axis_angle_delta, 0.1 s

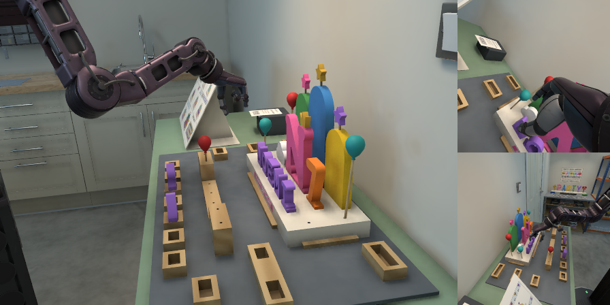R 513 -215 204, 18 -1 -98, 98 -8 18, 32, tips 13 8 104, 13 70 106, 5 37 62, -8 34 55, -18 33 50. Base. Camera -62 -1059 463, 51 79 -36, 83 -56 -6

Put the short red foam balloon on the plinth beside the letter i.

position: -5.6 0.8 -0.9; rotation: -0.07 0.07 -1.00 5.0; gripper: 3.3; thumb: 0.0 0.0 0.0; middle: 0.0 0.0 0.0; ring: 0.0 0.0 0.0; little: 0.0 0.0 0.0
